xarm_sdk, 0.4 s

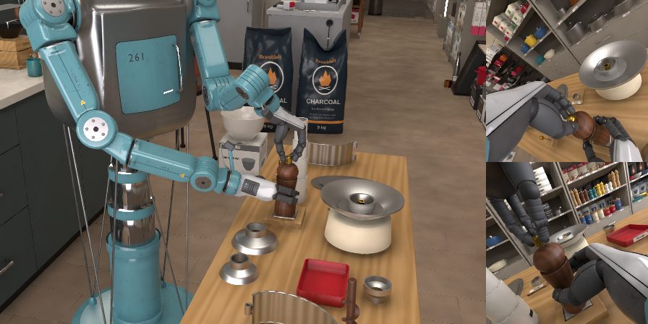R 500 136 861, 7 91 -41, 100 -7 0, 38, tips 15 21 124, 22 73 125, 5 75 125. L 502 140 960, 0 0 -100, -35 -94 0, 14, tips 15 -31 124, 24 -60 125, 6 -60 124. Base. Camera 1335 -908 1490, -64 67 -38, 72 69 2
right.set_servo_cartesian([500.3, 136.0, 860.9, 179.4, -65.8, 86.3])
right.set_gripper_position(337)
right.move_thumb(15.3, 20.6, 124.2)
right.move_index(21.5, 72.9, 125.3)
right.move_middle(4.6, 74.5, 125.4)
left.set_servo_cartesian([502.1, 140.1, 960.4, 179.9, -0.2, -20.4])
left.set_gripper_position(121)
left.move_thumb(14.6, -31.5, 124.4)
left.move_index(23.8, -59.9, 125.1)
left.move_middle(6.1, -60.4, 124.4)
base.move(0.0, 0.0, 0.0)

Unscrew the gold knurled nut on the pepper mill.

right.set_servo_cartesian([500.2, 136.1, 861.0, 179.4, -65.9, 86.3])
right.set_gripper_position(208)
right.move_thumb(16.0, 40.5, 119.2)
right.move_index(20.3, 59.8, 122.4)
right.move_middle(4.7, 67.2, 124.0)
left.set_servo_cartesian([502.6, 141.6, 960.2, 179.8, 0.0, -57.6])
left.set_gripper_position(208)
left.move_thumb(14.8, -26.6, 123.7)
left.move_index(23.7, -66.2, 125.2)
left.move_middle(6.1, -65.1, 124.5)
